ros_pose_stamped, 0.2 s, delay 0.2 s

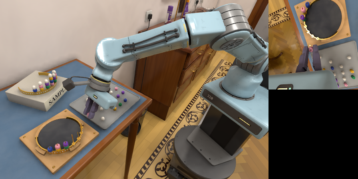R 781 -126 882, 45 11 -89, 24 -97 0, 13. Camera 905 257 1289, -49 -62 -61, -83 55 10
pose: {position: {x: 0.7808, y: -0.1258, z: 0.8823}, orientation: {x: -0.964, y: -0.119, z: -0.236, w: 0.030}}
gripper: {position: 0.0127}

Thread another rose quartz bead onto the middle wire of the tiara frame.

pose: {position: {x: 0.8399, y: -0.0996, z: 0.8951}, orientation: {x: -0.963, y: -0.119, z: -0.238, w: 0.030}}
gripper: {position: 0.0084}
